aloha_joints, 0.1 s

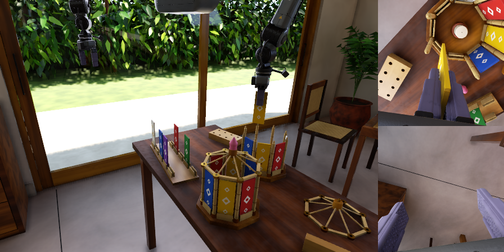R joints -44 114 2 121 -43 -6 129, 311 -435 418, 0 0 -100, 0 100 0, 94. L joints 2 96 -75 118 -19 -20 18, 122 486 299, -1 1 -100, 99 16 0, 8. Torso joints 773. Base. Camera 1157 772 600, -78 -50 -38, -54 84 1
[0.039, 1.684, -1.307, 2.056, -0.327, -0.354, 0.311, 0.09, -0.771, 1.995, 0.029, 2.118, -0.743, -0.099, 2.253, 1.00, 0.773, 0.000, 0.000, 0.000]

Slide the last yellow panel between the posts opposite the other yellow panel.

[-0.013, 1.721, -1.380, 2.028, -0.191, -0.304, 0.328, 0.00, -0.771, 1.996, 0.030, 2.118, -0.743, -0.100, 2.253, 1.00, 0.773, 0.000, 0.000, 0.000]
